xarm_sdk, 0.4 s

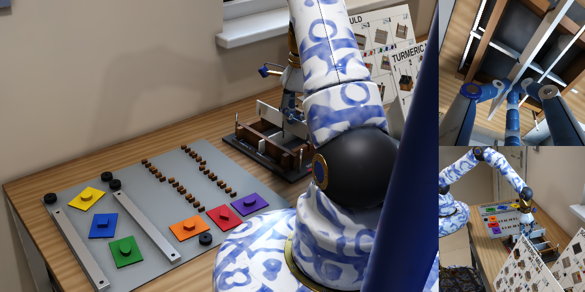R 410 -395 107, 1 0 -100, -13 -99 0, 0, tips 0 -10 146, 5 5 144, -5 4 145. Base. Camera -131 470 662, 57 -62 -54, -73 -68 1
arm.set_servo_cartesian([410.1, -394.7, 107.4, -180.0, -0.6, -7.3])
arm.set_gripper_position(0)
arm.move_thumb(0.0, -10.2, 145.5)
arm.move_index(5.1, 4.5, 144.4)
arm.move_middle(-4.7, 4.4, 145.2)
base.move(0.0, 0.0, 0.0)

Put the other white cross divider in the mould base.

arm.set_servo_cartesian([409.1, -394.5, 96.7, -179.6, -1.3, -7.3])
arm.set_gripper_position(209)
arm.move_thumb(0.0, 17.5, 126.3)
arm.move_index(-25.0, -14.6, 115.6)
arm.move_middle(26.1, -15.7, 114.5)
